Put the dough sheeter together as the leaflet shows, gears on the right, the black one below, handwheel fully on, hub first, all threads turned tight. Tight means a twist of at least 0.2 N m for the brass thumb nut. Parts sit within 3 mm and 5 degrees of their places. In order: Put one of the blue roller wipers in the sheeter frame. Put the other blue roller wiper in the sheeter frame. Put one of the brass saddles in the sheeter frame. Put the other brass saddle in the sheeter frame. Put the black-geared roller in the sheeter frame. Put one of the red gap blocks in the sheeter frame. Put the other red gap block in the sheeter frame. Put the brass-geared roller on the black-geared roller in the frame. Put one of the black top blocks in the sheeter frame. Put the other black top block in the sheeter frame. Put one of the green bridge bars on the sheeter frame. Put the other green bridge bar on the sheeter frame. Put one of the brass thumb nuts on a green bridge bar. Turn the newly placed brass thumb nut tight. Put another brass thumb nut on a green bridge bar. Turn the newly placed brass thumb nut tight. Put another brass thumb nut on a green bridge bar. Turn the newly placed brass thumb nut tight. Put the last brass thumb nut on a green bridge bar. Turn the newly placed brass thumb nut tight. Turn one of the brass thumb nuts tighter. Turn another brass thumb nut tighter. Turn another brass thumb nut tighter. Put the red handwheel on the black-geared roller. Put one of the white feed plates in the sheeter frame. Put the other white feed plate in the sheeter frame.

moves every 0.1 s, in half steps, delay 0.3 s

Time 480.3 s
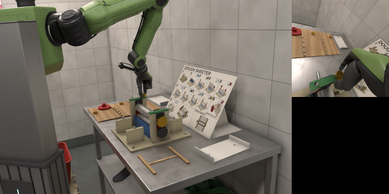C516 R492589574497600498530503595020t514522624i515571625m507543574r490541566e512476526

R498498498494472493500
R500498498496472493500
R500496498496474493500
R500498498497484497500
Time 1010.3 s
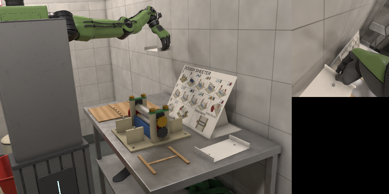C516 R528539652511595530558518420000t516538624i523552626m505550625r487547622e470507595

R495458495i497482492r501495498e500458500
R495462495e500460500
R495468495e498462500
R496476493e498468500
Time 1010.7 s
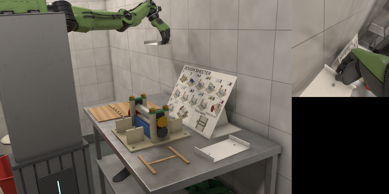C516 R528530652511595530558518420000t516538624i522552626m505550625r487547622e470498595

R496482493e500478500
Re500490500
hold
hold
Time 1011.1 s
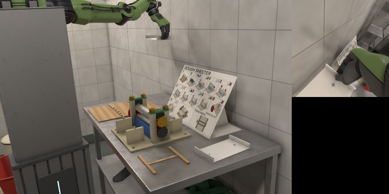C516 R528524652511595530557518420000t516538624i519553626m505550625r487545621e470489595

R477510509500496498500r501498499
R456526526497490495500
R439544540494484493500
R428554544494482493500
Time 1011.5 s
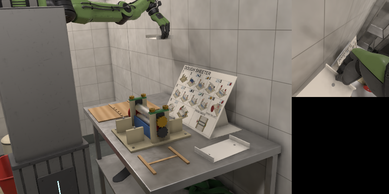C516 R527524653511595530558518421000t516538624i519553626m505550625r488545621e469489596

R423560543496480493500
R422562537496480493500
R423564531496478493500
R422564527499478494500
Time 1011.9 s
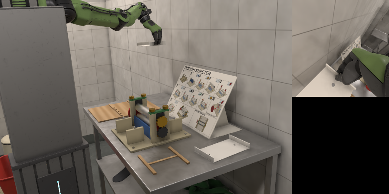C516 R513536664513595527569511429000t516538624i519553626m505550625r488546621e462499599

R421566523499476496500
R422568519499476496500e472550492
R423570512499476496500e473544487
R424568506501474496500
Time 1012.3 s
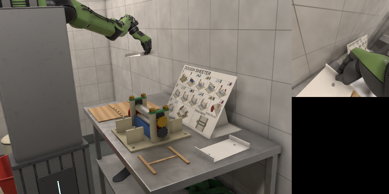C516 R499549670513595526579506439000t516538624i519553626m505550625r488546621e457508600

R422574500502472498500t500530486i500481491m500493497r500499499
R423572496502472500500
R425574492502472500500
R427574485502470500500
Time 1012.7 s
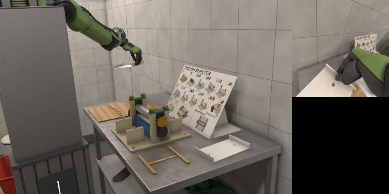C516 R482565673512595528590502456000t516538624i519553626m505550625r488546621e452520597

R429572476502466502500
R432570468502464502500
R437566462502464502500
R444562459502464502500
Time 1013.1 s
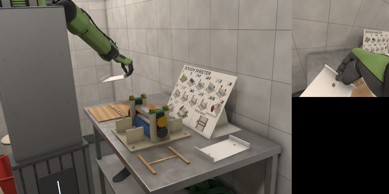C516 R466581670506595531597501477000t515538624i521552626m504550625r487547622e450533589

R449556454502464502500
R454552448500464502500
R460544445502464502500i499483492
R464538444503464503500
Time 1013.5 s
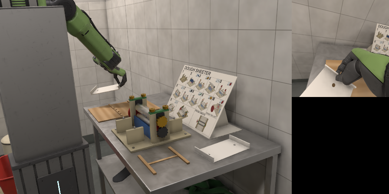C516 R452597660496594533600502508000t515538624i521552626m504550625r487548622e454544572

R467532442503464503500
R471528441502464502500i502482492
R475522440502464502500
R479518439502464502500
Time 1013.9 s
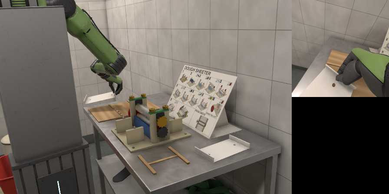C516 R446604649487594532595503532000t514538624i517552625m504550625r487547621e460546562

R483512440500464502500i498484493
R486508442500464502500i497486494r501496498
R488504445500464500500
R490502453500466500500i500483492m501492496
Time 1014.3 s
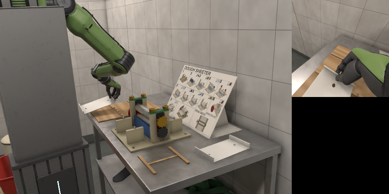C516 R442608637478593528583503556000t515537625i522551625m504550625r487548622e471543551

R491502469500478500500
hold
Ri497487494
hold
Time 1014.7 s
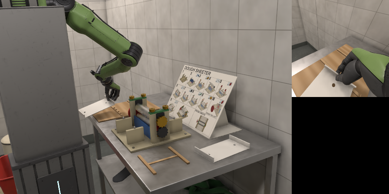C516 R440608627471593521565503576000t515537625i523551625m505550625r487549622e482533545

hold
hold
R498504492t501531485i498485493
R498506492498500500500
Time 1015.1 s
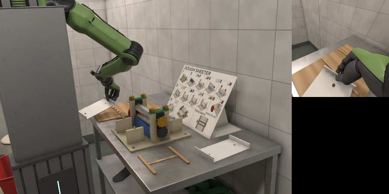C516 R440608627471593521564503576000t515537625i522551625m505550625r487549622e482533545

hold
Ri495488494r501495498
hold
hold
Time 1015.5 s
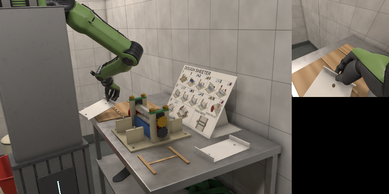C516 R440608626471594520564503576000t515537625i525550625m505550625r487549622e481534544

R496496480500484500500t502531485i497486493
R493490469500470500500
R493488467500464500500t502531485i499484493
R492486471500464500500
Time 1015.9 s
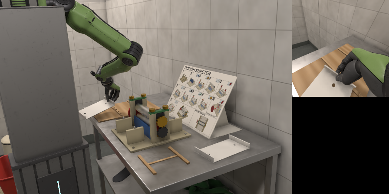C516 R440608625470594519561503579000t515538624i520552625m505550625r487547622e483532544

R491484475498464498500i502483492m500492495
R488482480498462498500
R486480484498462498500i500484493
R485478487498464498500
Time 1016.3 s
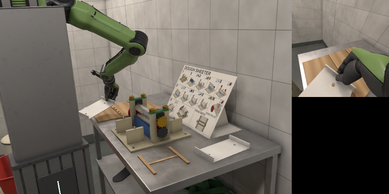C516 R438605620467594510537503593000t515538624i520552625m505550625r487547621e490520548

R481476490497464497500
R479476490495464497500
R478478492495464497500
R476480493496466499500
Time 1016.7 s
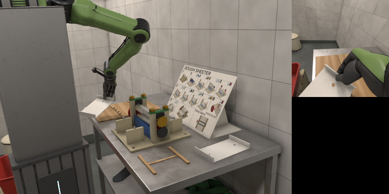C516 R435601617467594501513504599000t515538624i518552625m505550625r487547621e492510554

R483488496498480498500
hold
R500498498i501483492m500492496r501498499
hold
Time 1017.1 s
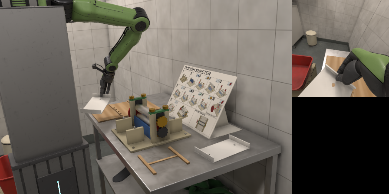C516 R431597615470595490488507599000t515538624i518552625m505550625r487546621e491498566

Rt501531485i500484493
Ri497489495
hold
Ri498487494
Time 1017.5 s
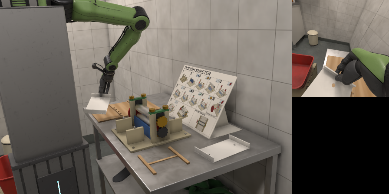C516 R431597615471595490487507599000t515537625i523550625m505550625r488549622e491497567

R498498500
R498496502
Ri499485494
R498500500
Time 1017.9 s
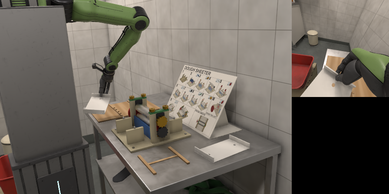C516 R431597615471595490487507599000t515538624i521552625m505550625r488548622e491497567

hold
hold
R492492500498490498500
R482486502498480498500
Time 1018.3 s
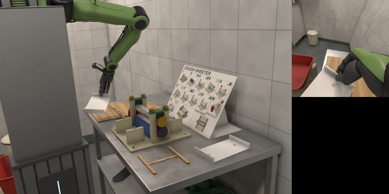C516 R431596616471595490487507599000t515537624i522551626m505550625r488548622e491497567

R474482502498474498500
R471482498495470497500
R469480496495466497500
R466480495497466497500
